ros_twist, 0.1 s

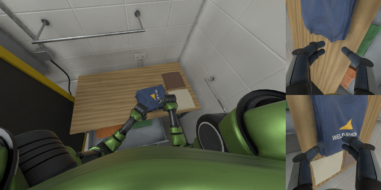R 422 -233 951, 52 10 -85, 83 16 53, 42, tips 0 -30 145, 12 29 146, -12 29 147. L 383 -38 951, 55 0 -84, -82 -16 -54, 42, tips 0 30 145, 12 -29 147, -12 -29 147. Base. Head -8 62. Camera 101 -10 1806, 46 -6 -89, -14 -99 0

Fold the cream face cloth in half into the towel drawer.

right_twist: {linear: {x: -0.001, y: -0.003, z: 0.000}, angular: {x: 0.00, y: 0.00, z: 0.00}}
right_gripper: {position: 0.042}
right_thumb: {thumb_x: 0.000, thumb_y: 0.000, thumb_z: 0.000}
right_index: {index_x: 0.000, index_y: 0.000, index_z: 0.000}
right_middle: {middle_x: 0.000, middle_y: 0.000, middle_z: 0.000}
left_twist: {linear: {x: -0.001, y: -0.003, z: 0.000}, angular: {x: 0.00, y: 0.00, z: 0.00}}
left_gripper: {position: 0.042}
left_thumb: {thumb_x: 0.000, thumb_y: 0.000, thumb_z: 0.000}
left_index: {index_x: 0.000, index_y: 0.000, index_z: 0.000}
left_middle: {middle_x: 0.000, middle_y: 0.000, middle_z: 0.000}
cmd_vel: {linear: {x: 0.080, y: -0.006}, angular: {z: -0.01}}
head: {pan: 0.00, tilt: 0.00}
